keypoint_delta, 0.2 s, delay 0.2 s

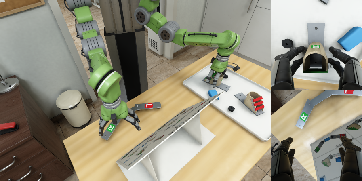R -118 560 345, 0 100 0, 99 0 11, 126, tips 18 -74 147, 18 74 147, -18 74 147, -18 -74 147. L 393 683 697, 0 100 0, -70 0 -71, 66, tips 18 41 147, 18 -41 147, -18 -41 147, -18 41 147. Base. Camera 713, -7 72 69, 100 10 0

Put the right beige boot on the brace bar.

R500500500500500500500500500 L496506507497500496501500504t500500500i500500500m500501500r500500500 B500500500
